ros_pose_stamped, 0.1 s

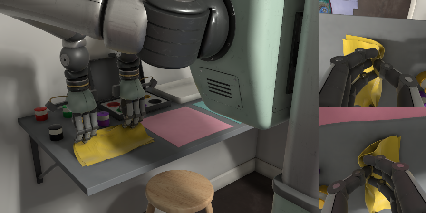R 480 60 58, 0 0 -100, -100 1 0, 0, tips 0 -11 145, 23 -6 141, 0 6 148, -23 -4 144. L 480 224 58, 0 -1 -100, 100 -1 0, 0, tips 0 11 145, 23 -1 142, 0 -7 148, -23 5 144. Base. Camera -349 582 479, 74 -57 -35, -61 -79 -1
right_pose: {position: {x: 0.4801, y: 0.0604, z: 0.0575}, orientation: {x: -0.703, y: 0.712, z: 0.000, w: 0.001}}
right_gripper: {position: 0.0001}
right_thumb: {thumb_x: 0.0000, thumb_y: -0.0114, thumb_z: 0.1448}
right_index: {index_x: 0.0230, index_y: -0.0062, index_z: 0.1414}
right_middle: {middle_x: 0.0000, middle_y: 0.0063, middle_z: 0.1477}
right_ring: {ring_x: -0.0230, ring_y: -0.0037, ring_z: 0.1444}
left_pose: {position: {x: 0.4802, y: 0.2245, z: 0.0576}, orientation: {x: 0.712, y: 0.702, z: -0.003, w: 0.003}}
left_gripper: {position: 0.0000}
left_thumb: {thumb_x: 0.0000, thumb_y: 0.0105, thumb_z: 0.1447}
left_index: {index_x: 0.0230, index_y: -0.0012, index_z: 0.1419}
left_middle: {middle_x: 0.0000, middle_y: -0.0066, middle_z: 0.1478}
left_ring: {ring_x: -0.0230, ring_y: 0.0045, ring_z: 0.1439}
base: {forward: 0.0000, left: 0.0000, turn_left: 0.000}

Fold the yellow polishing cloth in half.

right_pose: {position: {x: 0.4905, y: 0.0598, z: 0.0489}, orientation: {x: -0.702, y: 0.712, z: -0.001, w: 0.002}}
right_gripper: {position: 0.0000}
right_thumb: {thumb_x: 0.0000, thumb_y: 0.0114, thumb_z: 0.1324}
right_index: {index_x: 0.0230, index_y: -0.0067, index_z: 0.1413}
right_middle: {middle_x: 0.0000, middle_y: -0.0109, middle_z: 0.1397}
right_ring: {ring_x: -0.0230, ring_y: -0.0106, ring_z: 0.1406}
left_pose: {position: {x: 0.4904, y: 0.2247, z: 0.0489}, orientation: {x: 0.711, y: 0.703, z: -0.002, w: 0.004}}
left_thumb: {thumb_x: 0.0000, thumb_y: -0.0125, thumb_z: 0.1311}
left_index: {index_x: 0.0230, index_y: -0.0006, index_z: 0.1415}
left_middle: {middle_x: 0.0000, middle_y: 0.0112, middle_z: 0.1398}
left_ring: {ring_x: -0.0230, ring_y: 0.0109, ring_z: 0.1406}
